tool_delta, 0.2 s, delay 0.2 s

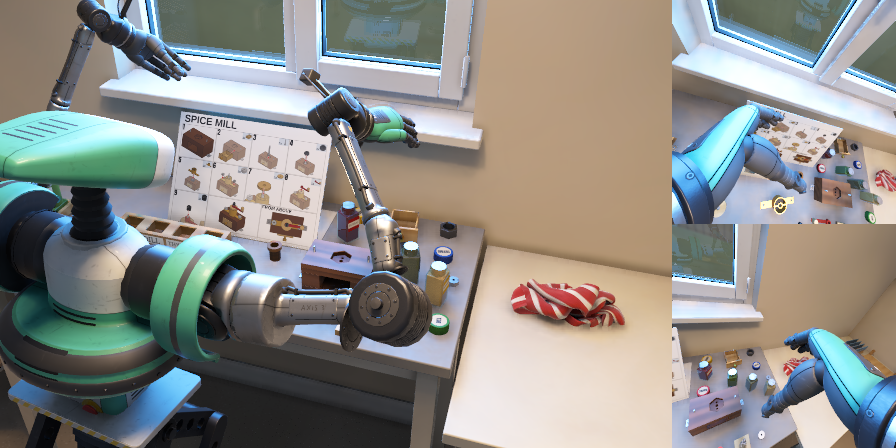R 75 614 1146, 0 90 45, 84 -25 49, 96, tips 15 -12 123, 21 106 124, 4 106 125, -13 107 122, -28 104 102. L -347 601 1490, 75 64 -14, 9 -32 -94, 96, tips 15 12 123, 21 -106 124, 4 -106 125, -13 -107 122, -28 -104 102. Base. Camera 1064, 0 57 83, 100 0 0

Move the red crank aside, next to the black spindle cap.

R467504564504484443500 L500500500 B500500500
